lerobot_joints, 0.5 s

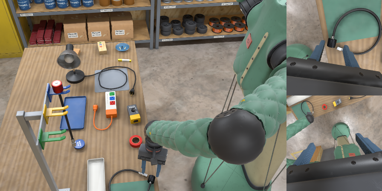R joints 141 22 -95 99 -42 97 -102, 540 65 1573, 0 0 -100, 0 -100 0, 110. L joints -62 135 25 124 69 -57 152, 600 369 874, 8 27 -96, 96 -29 0, 50. Torso joints 748. Camera 656 984 1938, -3 -71 -71, -100 4 0
{"right_j1.pos": 140.8, "right_j2.pos": 22.3, "right_j3.pos": -94.6, "right_j4.pos": 98.8, "right_j5.pos": -41.7, "right_j6.pos": 97.3, "right_j7.pos": -102.2, "right_grip.pos": 100, "left_j1.pos": -62.1, "left_j2.pos": 134.5, "left_j3.pos": 24.7, "left_j4.pos": 124.3, "left_j5.pos": 69.3, "left_j6.pos": -56.5, "left_j7.pos": 152.3, "left_grip.pos": 45, "t1.pos": 747.6}

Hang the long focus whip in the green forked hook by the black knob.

{"right_j1.pos": 140.8, "right_j2.pos": 22.4, "right_j3.pos": -94.6, "right_j4.pos": 98.8, "right_j5.pos": -41.7, "right_j6.pos": 97.3, "right_j7.pos": -102.2, "right_grip.pos": 100, "left_j1.pos": -66.0, "left_j2.pos": 138.2, "left_j3.pos": 21.4, "left_j4.pos": 121.5, "left_j5.pos": 65.7, "left_j6.pos": -51.3, "left_j7.pos": 156.5, "left_grip.pos": 40, "t1.pos": 747.4}
